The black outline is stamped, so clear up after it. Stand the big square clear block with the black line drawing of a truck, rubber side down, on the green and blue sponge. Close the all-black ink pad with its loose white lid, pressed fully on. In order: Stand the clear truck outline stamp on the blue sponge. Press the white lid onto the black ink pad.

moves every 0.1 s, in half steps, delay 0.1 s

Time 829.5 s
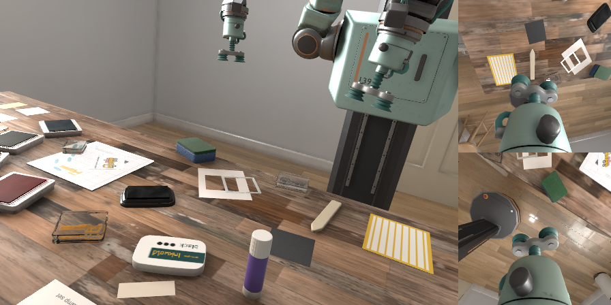C521 R509522480504599485404500471040e565421482 L564523385484599499433490574040e643454398

hold
Re498492516
Re494480543
Re490474562
R502500501e488476565
R510506490e496488536
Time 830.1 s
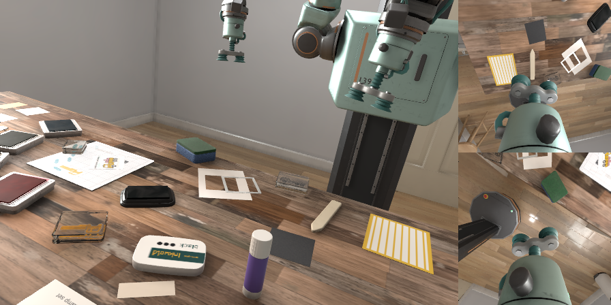C521 R509522480504599485404500470040e564417490 L564523385484599499434490574040e643454398

R521516474500498503500e510500497
R536524457503496507500
R547530445505494506500
R554534438507494507500e541518453
R560536434507494507500e548520458
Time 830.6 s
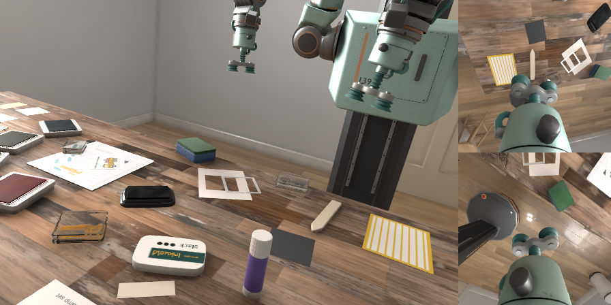C521 R518528470501599488406497467040e568418488 L564523385484599499433490574040e642454398

R561538433504494508500e534514473
R562540431501494508500e513506489
R557536438495494506500e494500498
R550534445490494503500e480500498
R542530452486494502500e470500498
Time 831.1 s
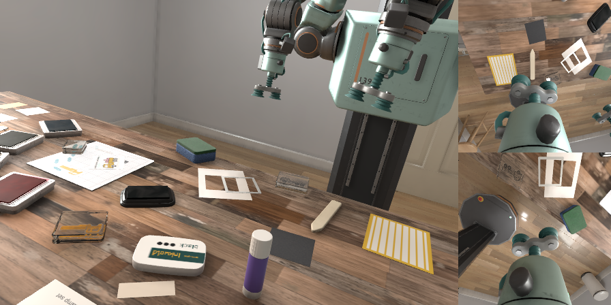C521 R535539452494599489408490462040e575421481 L565523385484599499434490574040e642454398

R536526457480494503500e461500499
R535528459476494502500e455504494
R538532458477494501500e451512482
R538536454480494500500e464522464
R537544448482494502500e469532451
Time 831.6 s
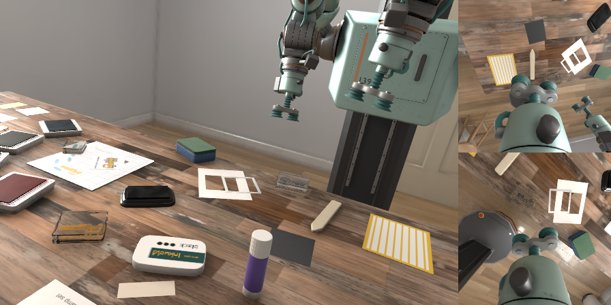C521 R545548439494595470411481459040e564423479 L564523385484599499433490574040e643454398

R533552450488494503500e479544440
R528558454493494503500e486550433
R517554466496496502500e476548444
R506546477496498502500e474542457
R501528488
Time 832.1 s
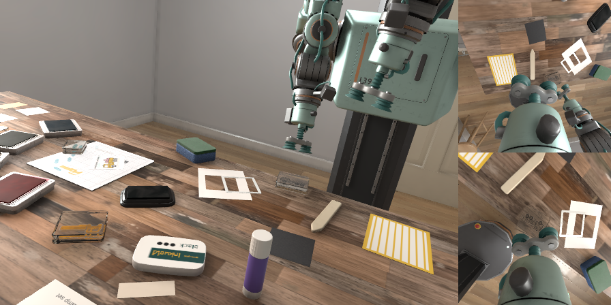C521 R553562427493592462413476457040e557435463 L565523385484599499433490574040e643454398

R500510497
hold
R500500500500498500500
R500500500
hold
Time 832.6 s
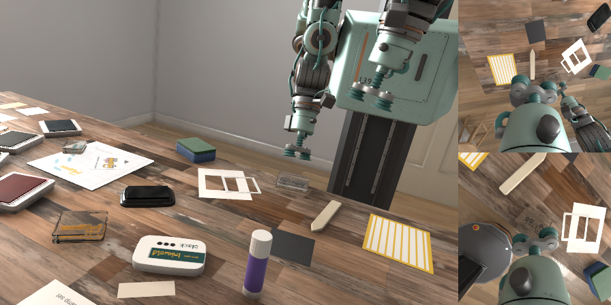C521 R553565426494592461414475456040e555438460 L565523385484599499434490574040e643454398

R501508496504500501500
R503520492509500501500e496518485
R503530490512500501500e480526480
R501536486512500501500e480532476
R498534486512498501500
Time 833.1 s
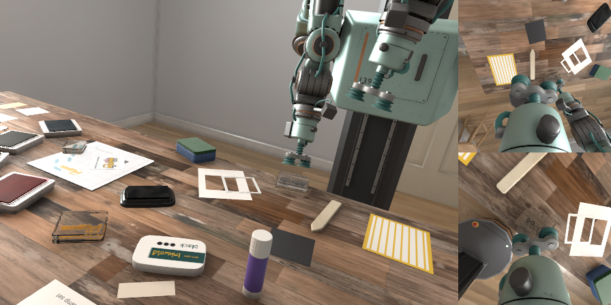C521 R553570424493594468414478454040e554442457 L565523385484599499433490574040e643454398

R498530486509498501500
R498524489
R497520490502500501460
R496516492
R498512496
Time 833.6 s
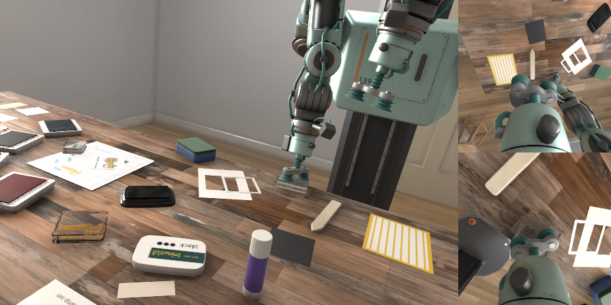C521 R552577420492596473414480452040e552449451 L565523385484599499434490574040e643454398

R498508499
hold
hold
R499486502
R496466502496502499500
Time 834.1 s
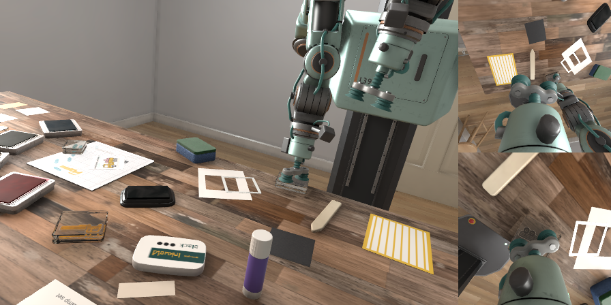C521 R552577420493596474414481452000e552450450 L565523385484599499434490574040e643454398

R484446508493510500500
R472436519490516500500
R451440531486522499500
R428450542484524498500
R416466548487524501500
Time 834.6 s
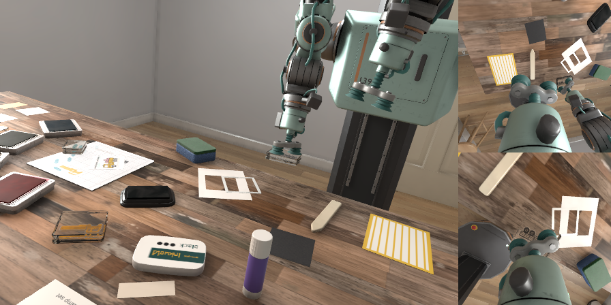C521 R543563426489594468409478466000e548438462 L565523385484599499434490574040e643454398

R411480552492526501500
R413488553498528503500
R411492552501528506500
R411496552501526506500
R411498552501526506500
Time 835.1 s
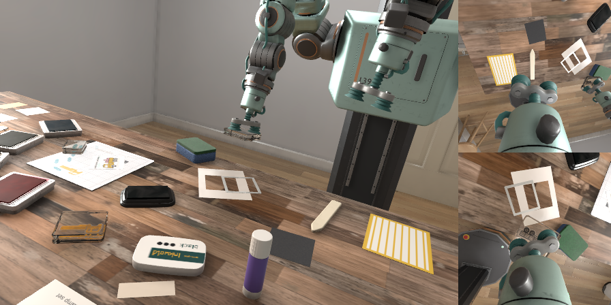C521 R519558440480593469403476490000e533433476 L565523385484599499434490574040e643454398

R418500549499526504500
R427502543498522503500
R444506534496516502500
R460510525496512502500
R479506512498508503500
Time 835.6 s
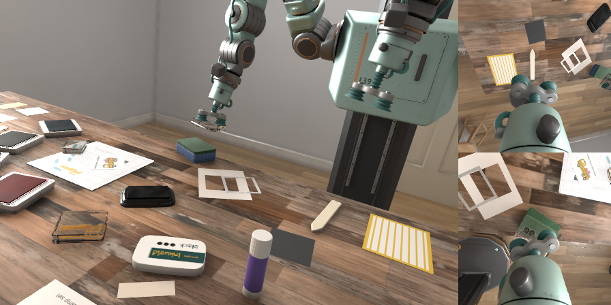C521 R499559452473593473404475509000e521434486 L564523385484599499434490574040e643454398

R493500503
R500498500498500503500
hold
R500500500
R498502499
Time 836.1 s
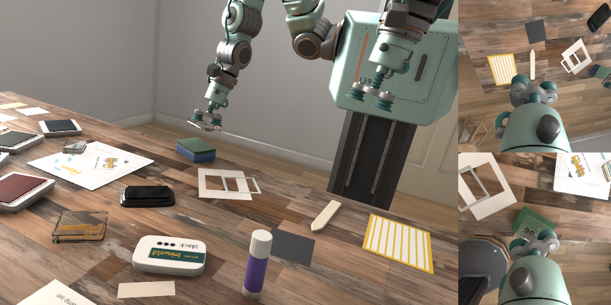C521 R497559453472592473404474511000e520435487 L565523385484599499434490574040e643454398

R493506493500500500500
R488512486504500498500
R484518484505502496500 L500500500
R486522485506502495500
R490524490506500495500
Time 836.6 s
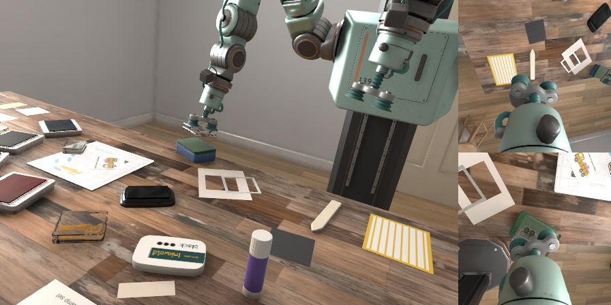C521 R495563450475594477403477511000e518438484 L565523385484599499434490574040e643454398

R494526495505500496500
R498522499504500498500
R498518499
R500514500
R500508500
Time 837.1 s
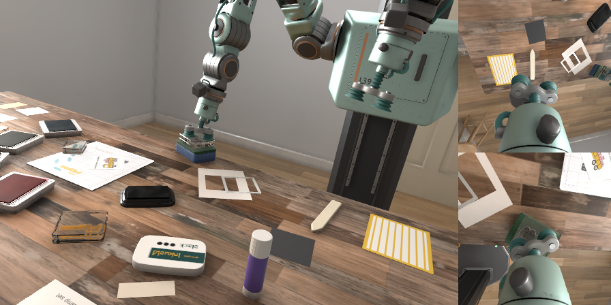C521 R493569449479596482402480509000e516443479 L565523385484599499434490574040e643454398

hold
hold
hold
R500504500500500500530
hold
hold
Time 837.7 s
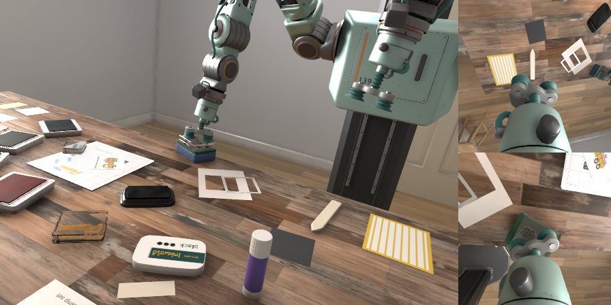C521 R494570449479596483402481509000e515444479 L565523385484599499434490574040e643454398

hold
hold
hold
R503492500
R510476503
R517464490499498502500
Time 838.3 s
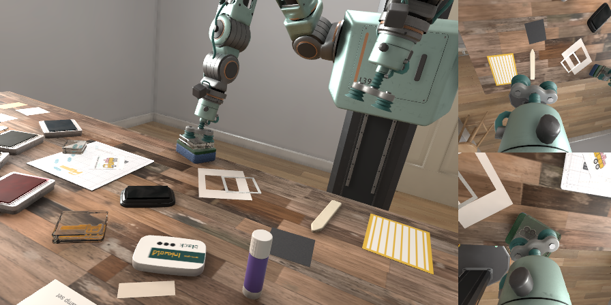C521 R494569449479596482402480509040e516443479 L565523385484599499434490574040e643454398

R520456465496494502500e540470496
R520458435492488504500e539478486
R515470410490486507500
R509482395488484506500
R505490393486482505500
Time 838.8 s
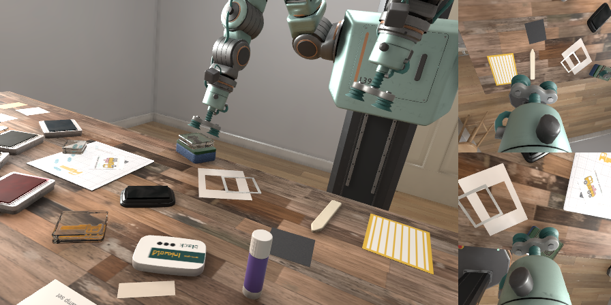C521 R499559436477594476403477503040e525437477 L565523385484599499433490574040e643454398

R504496395488482506500
R503498394491484506500
R502498391495484504500
R502500391496484502500
R503504394498484503500
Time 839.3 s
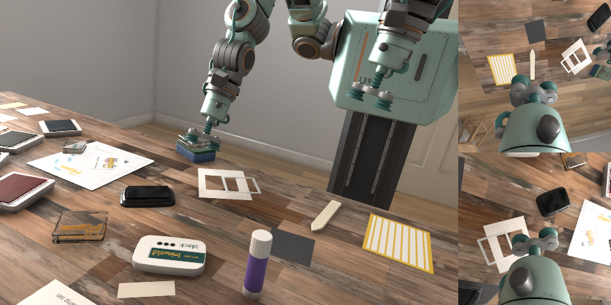C521 R500558406478591464404472490040e528445466 L565523385484599499434490574040e643454398

R500506394498484503500
R500506394496484505500e517556448
R500510394496484505500
R499512398497484508500
R499516408495486506500
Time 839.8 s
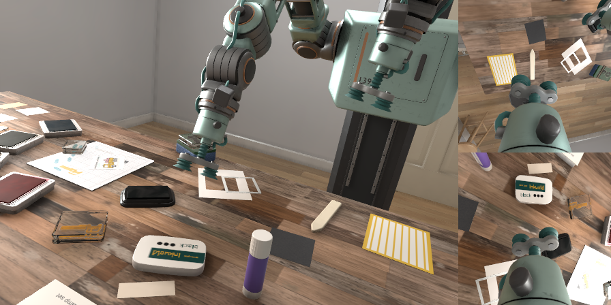C521 R500560376481589460408469476040e532460452 L565523385484599499434490574040e643454398

R498522427496488505500
R495526449496492505500
R497522470498494503500
R498510489
hold
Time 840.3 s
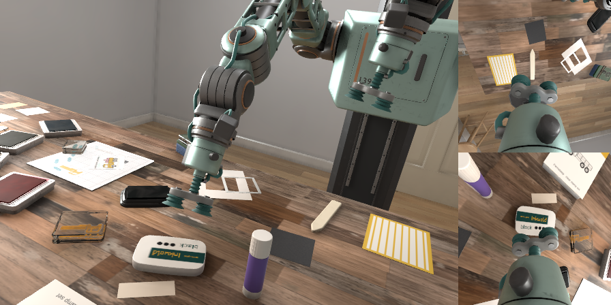C521 R499565358481588456412465468040e533476444 L564523385484599499434490574040e643454398

hold
hold
R495506489504500498500
R492514477508500496500
R493524473511500495500
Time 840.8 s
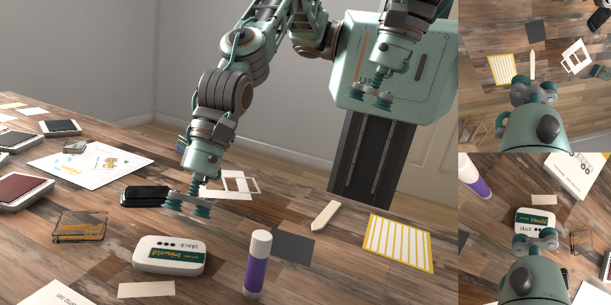C521 R499566357482588457412466467040e533479443 L565523385484599499434490574040e643454398

R493528475511498495500
R494532484511498495500
R497532493508498496500
R500530497504500498500
R501524498
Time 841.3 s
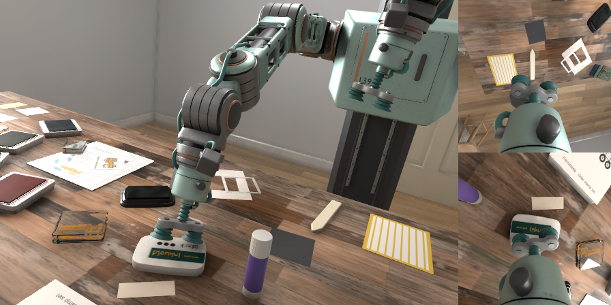C521 R497574352487593466411474463040e533499440 L564523385484599499434490574040e643454398

R503520500
R502518501
R502512504503500500500
R504508508504500498500
R505508511507500497500
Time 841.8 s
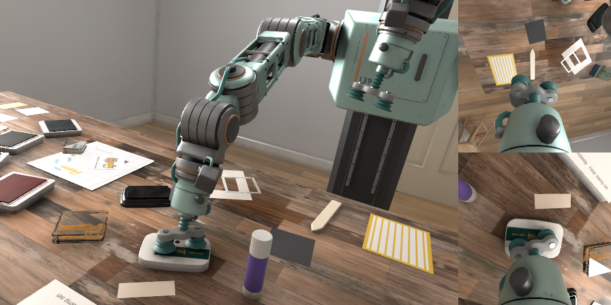C521 R497578352487594467411475463040e534505440 L565523385484599499434490574040e643454398

R505506514508500496500
R505506514507500497500
R505506511506500499500
R503504507
hold
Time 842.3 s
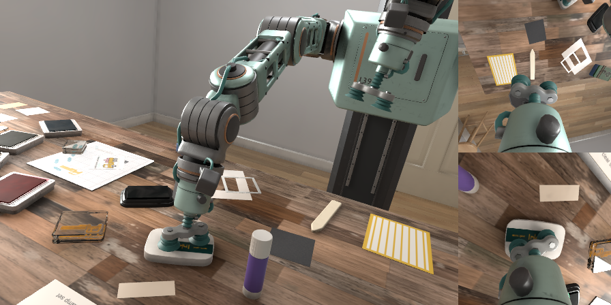C521 R498579355490596473410479462040e534504440 L565523385484599499434490574040e643454398

hold
R500504500501500498460
hold
hold
hold
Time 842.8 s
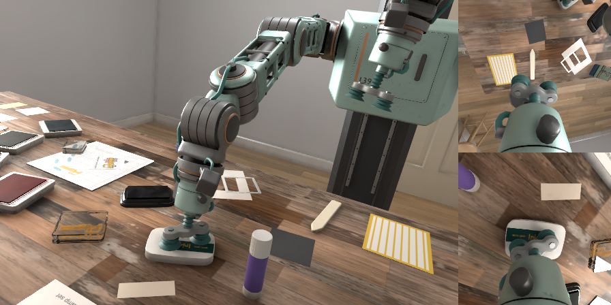C521 R499579355490596474410480461000e534504440 L565523385484599499434490574040e643454398

hold
hold
hold
hold
R498486499496498502500
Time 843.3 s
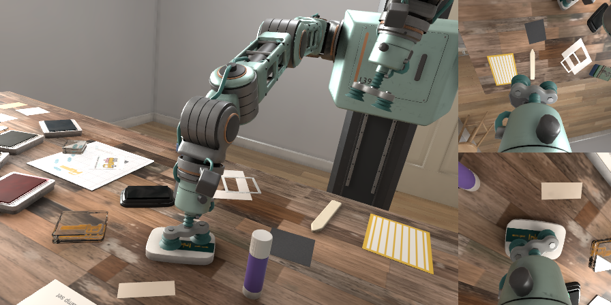C521 R499579355491596475410481461000e534505440 L565523385484599499434490574040e643454398

R494468501
R490446507491496506500
R484436518486492509500
R472438542483490513500
R459450564483488513500e483382537
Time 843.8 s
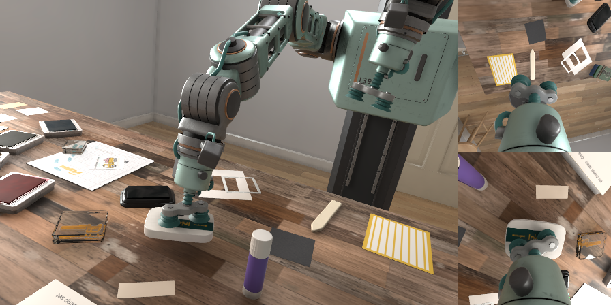C521 R497569358489595471412477459000e532488441 L565523385484599499434490574040e643454398

R452466577489488512500e482406539
R449482581497490508500
R448494583506488502500
R450502583511486495500
R453512575510488490500
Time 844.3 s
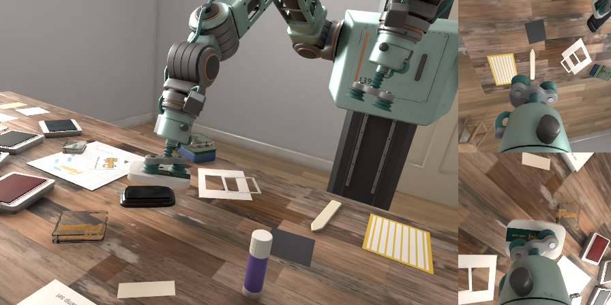C521 R485561378485593467418470451000e526466452 L565523385484599499434490574040e643454398

R459518564507488487500
R470526545504490491500
R484530526501492496500
R493520510
R499506502494498501500
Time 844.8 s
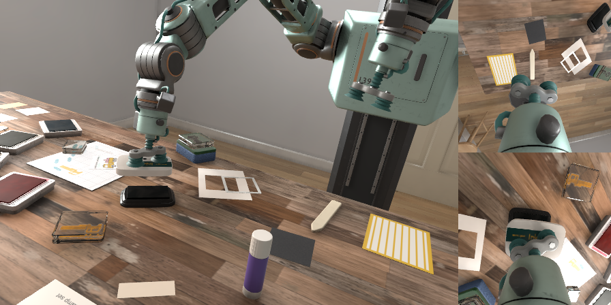C521 R475566394496597475421482441000e516468458 L564523385484599499434490574040e643454398

hold
hold
R506506492494498501500
R512512484493498500500
R512518479
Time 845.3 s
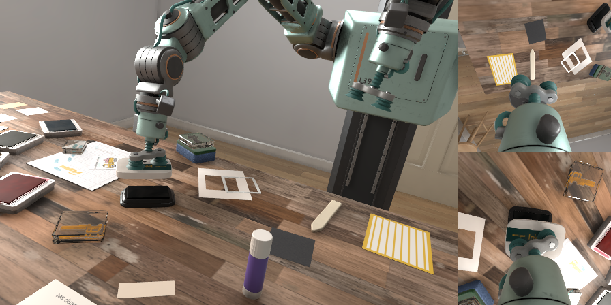C521 R476567393497597474422482441000e516468458 L565523385484599499434490574040e643454398

R511520481
R508522486493498503500
R505524494
R502522497494498501500
R500520497
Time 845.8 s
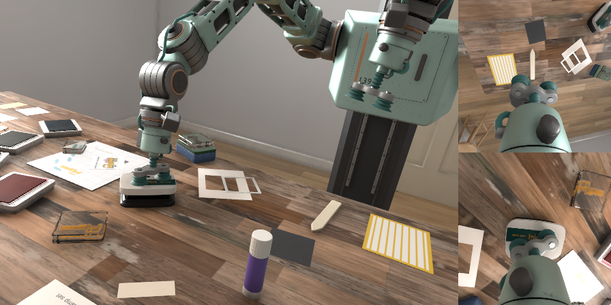C521 R479573389497596473422481441000e516473455 L565523385484599499434490574040e643454398

R498516499
R500514500
R500510500
R500506500
hold
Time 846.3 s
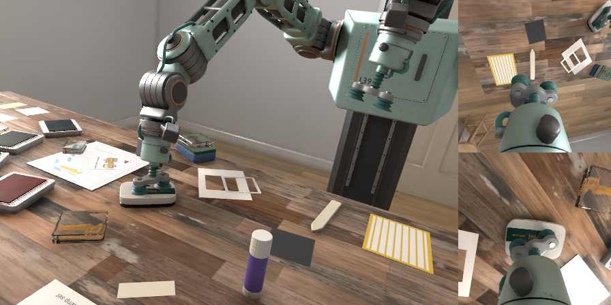C521 R479577389497596472422480441000e516476455 L565523385484599499434490574040e643454398

hold
R500510500
R500514500
R500520500
R500526500
R499532502
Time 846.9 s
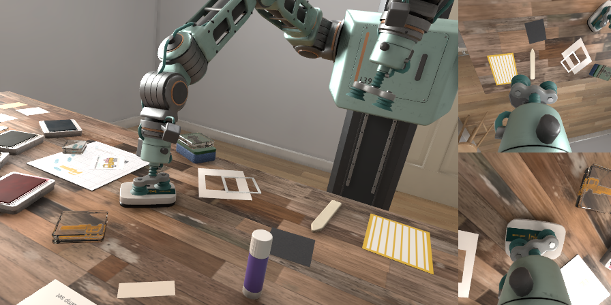C521 R479577389496596472422480441000e515477455 L565522386483599499434490574040e643454398

R500536500
R500538500
R500542500
R499544502
hold
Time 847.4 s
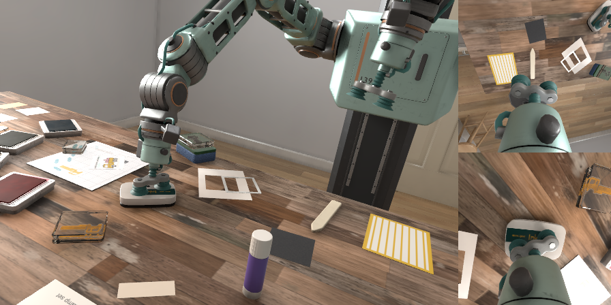C521 R479577389496596472422480441000e515478454 L565522386483599499434490574040e643454398

hold
hold
R499520502501500498530
R499500502
R500480500
R500458500497500500500
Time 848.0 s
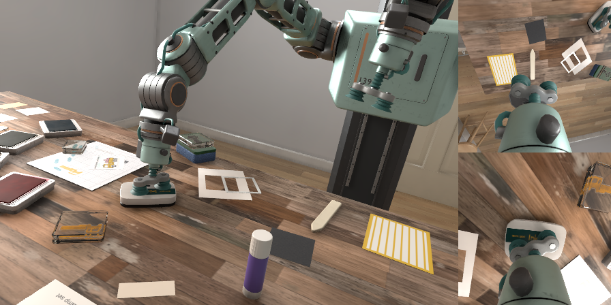C521 R479577389497597474422482440040e516477454 L564523385484599499433490574040e643454398

R502440504498500503500
R504428508496500505500
R515422521493502513500
R524422535490504520500
R532436548489504522500e556408525
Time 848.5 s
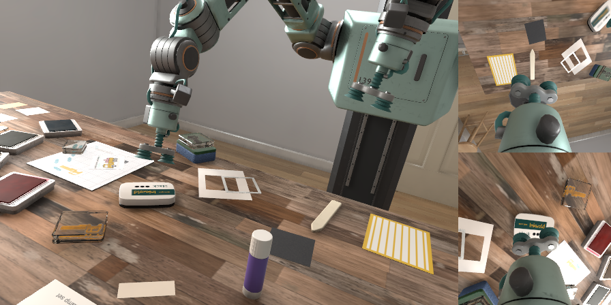C521 R481559392490595470423473442040e520461459 L564523385484599499433490574040e643454398

R536452553490502520500
R532468548494502515500
R525482538499502509500
R512492521
hold
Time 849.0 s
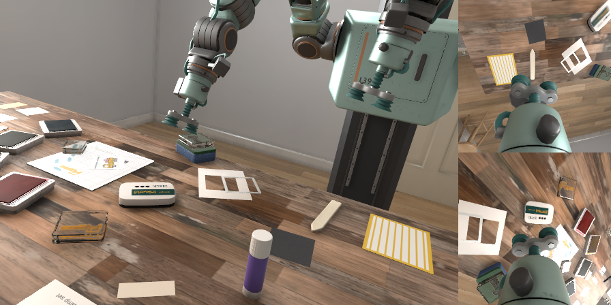C521 R489549405475590464427458446040e532442465 L565523385484599499434490574040e643454398

R500502500500500500500
hold
hold
hold
hold
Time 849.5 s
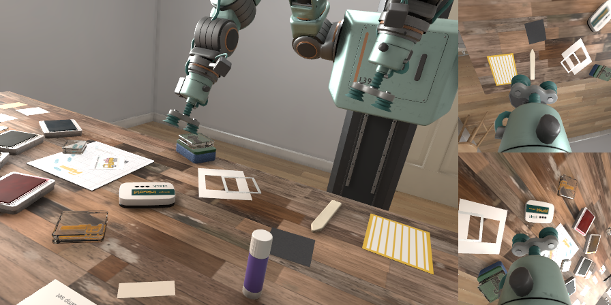C521 R489549405475590464427458446040e532442466 L564523385484599499434490574040e643454398

hold
hold
hold
hold
hold
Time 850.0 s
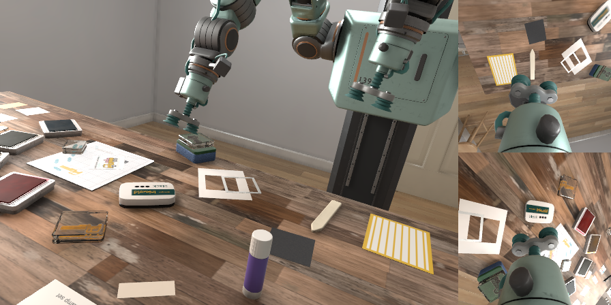C521 R489549405475590464427458446040e532442466 L564523385484599499434490574040e643454398

done
